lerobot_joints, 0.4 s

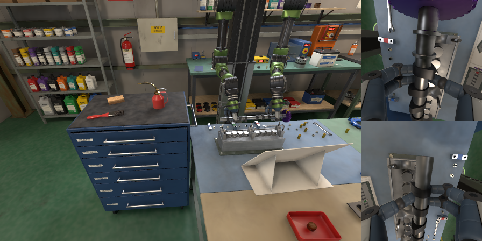R joints 3 -5 97 9 -58 165, 476 -226 187, -10 0 -100, -98 -17 10, 19, tips 0 -18 127, 12 21 131, -12 15 128. L joints -28 1 90 -17 -61 -148, 477 40 186, -10 0 -99, 99 0 -10, 18, tips 0 16 127, 12 -18 130, -12 -19 130. Torso joints 841. Base. Camera 1370 -577 802, -83 4 -56, 6 100 -2
{"right_j1.pos": 2.8, "right_j2.pos": -5.4, "right_j3.pos": 97.1, "right_j4.pos": 9.3, "right_j5.pos": -58.2, "right_j6.pos": 165.2, "right_grip.pos": 15, "right_thumb_x.pos": 0.0, "right_thumb_y.pos": -18.1, "right_thumb_z.pos": 127.2, "right_index_x.pos": 11.5, "right_index_y.pos": 21.1, "right_index_z.pos": 130.5, "right_middle_x.pos": -11.5, "right_middle_y.pos": 14.8, "right_middle_z.pos": 127.9, "left_j1.pos": -27.5, "left_j2.pos": 1.4, "left_j3.pos": 89.5, "left_j4.pos": -17.3, "left_j5.pos": -60.8, "left_j6.pos": -148.0, "left_grip.pos": 14, "left_thumb_x.pos": 0.0, "left_thumb_y.pos": 16.4, "left_thumb_z.pos": 126.9, "left_index_x.pos": 11.5, "left_index_y.pos": -18.1, "left_index_z.pos": 130.1, "left_middle_x.pos": -11.5, "left_middle_y.pos": -18.5, "left_middle_z.pos": 129.9, "t1.pos": 840.8, "forward.pos": 0.0, "left.pos": 0.0, "turn_left.pos": 0.0}

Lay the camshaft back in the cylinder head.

{"right_j1.pos": 1.4, "right_j2.pos": -0.1, "right_j3.pos": 86.5, "right_j4.pos": 9.4, "right_j5.pos": -52.4, "right_j6.pos": 165.3, "right_grip.pos": 3, "right_thumb_x.pos": 0.0, "right_thumb_y.pos": 1.9, "right_thumb_z.pos": 115.2, "right_index_x.pos": 11.5, "right_index_y.pos": -1.6, "right_index_z.pos": 117.6, "right_middle_x.pos": -11.5, "right_middle_y.pos": 0.1, "right_middle_z.pos": 120.0, "left_j1.pos": -24.6, "left_j2.pos": 6.0, "left_j3.pos": 79.4, "left_j4.pos": -16.9, "left_j5.pos": -54.4, "left_j6.pos": -149.2, "left_grip.pos": 2, "left_thumb_x.pos": 0.0, "left_thumb_y.pos": -1.6, "left_thumb_z.pos": 115.9, "left_index_x.pos": 11.5, "left_index_y.pos": 1.0, "left_index_z.pos": 118.9, "left_middle_x.pos": -11.5, "left_middle_y.pos": -0.1, "left_middle_z.pos": 119.6, "t1.pos": 841.4, "forward.pos": 0.0, "left.pos": 0.1, "turn_left.pos": 0.0}
